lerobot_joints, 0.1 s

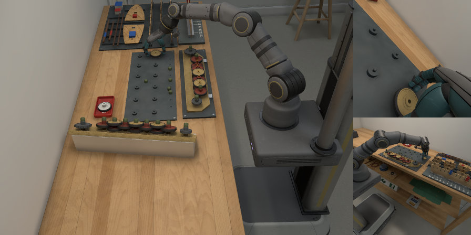R joints 56 47 25 58 9 50 -48, 547 -336 842, 0 0 -100, 100 2 0, 58, tips 13 4 105, 20 74 105, 6 74 105. Torso joints 384. Base. Camera 427 983 1673, 2 -73 -68, -100 0 -4
{"j1.pos": 55.9, "j2.pos": 47.0, "j3.pos": 25.1, "j4.pos": 58.0, "j5.pos": 8.5, "j6.pos": 50.3, "j7.pos": -47.7, "grip.pos": 71, "thumb_x.pos": 12.8, "thumb_y.pos": 3.9, "thumb_z.pos": 104.6, "index_x.pos": 20.3, "index_y.pos": 74.1, "index_z.pos": 105.4, "middle_x.pos": 5.5, "middle_y.pos": 74.1, "middle_z.pos": 105.4, "t1.pos": 383.7, "forward.pos": 0.0, "left.pos": 0.0, "turn_left.pos": 0.0}

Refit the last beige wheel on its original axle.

{"j1.pos": 55.8, "j2.pos": 47.0, "j3.pos": 25.1, "j4.pos": 58.0, "j5.pos": 8.5, "j6.pos": 50.4, "j7.pos": -47.7, "grip.pos": 62, "thumb_x.pos": 12.8, "thumb_y.pos": 7.4, "thumb_z.pos": 104.6, "index_x.pos": 20.3, "index_y.pos": 69.2, "index_z.pos": 105.4, "middle_x.pos": 5.5, "middle_y.pos": 69.2, "middle_z.pos": 105.4, "t1.pos": 383.7, "forward.pos": 0.1, "left.pos": 0.1, "turn_left.pos": 0.0}
